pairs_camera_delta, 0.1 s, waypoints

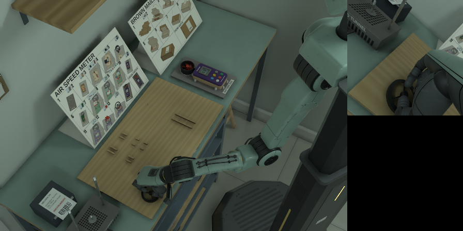R -89 292 1629, 1 59 81, -92 -32 25, 10, tips 22 36 129, 24 77 131, 8 52 90, -13 48 79. Base. Camera 2288, -1 -59 -81

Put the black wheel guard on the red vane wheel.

position x=-1 y=+0 z=+0 rotation rx=-0.1 ry=+0.2 rz=+0.4 grip=-8 thumb thumb_x=+0 thumb_y=+5 thumb_z=+0 index index_x=+1 index_y=-6 index_z=+0 middle middle_x=+0 middle_y=+0 middle_z=-1 ring ring_x=+0 ring_y=+0 ring_z=-1 | base forward=+0 left=+0 turn_left=+0.0
